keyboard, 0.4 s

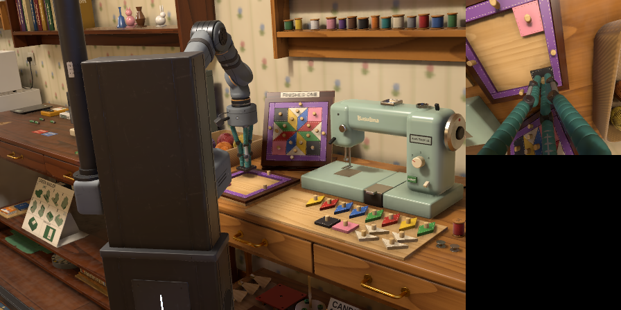R -1 559 1832, 0 100 0, -95 0 31, 10. Base. Camera 1376, -2 28 96, 100 8 0

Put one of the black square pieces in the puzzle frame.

> f19 s1 x9
